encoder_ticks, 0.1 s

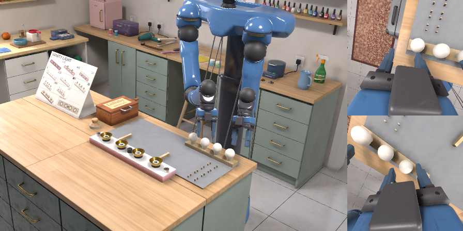R joints -50 35 91 -1 -114 5, 444 215 103, 14 15 -98, 71 -71 0, 57. L joints 27 -2 142 0 -109 -27, 408 384 107, 46 24 -86, 6 -97 -24, 57. Torso joints 658. Base. Camera 1858 1199 999, -69 -58 -43, -66 75 4
1477,2447,3079,2036,753,2103,57,2356,2023,3669,2046,803,1738,57,658,0,0,2048

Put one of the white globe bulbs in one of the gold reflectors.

1478,2437,3065,2037,777,2102,57,2356,2023,3669,2046,803,1738,57,658,0,0,2048
